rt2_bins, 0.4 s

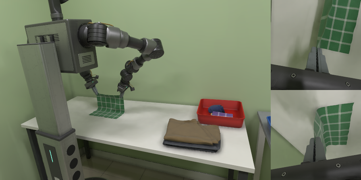R 445 -100 153, 19 43 -88, -98 0 -21, 2. L 444 157 153, 20 -27 -94, -98 0 -21, 2. Base. Camera -716 -918 636, 82 49 -30, 49 -87 -8

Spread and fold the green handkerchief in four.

0 151 128 103 125 116 127 254 151 129 103 131 117 128 255 128 128 128
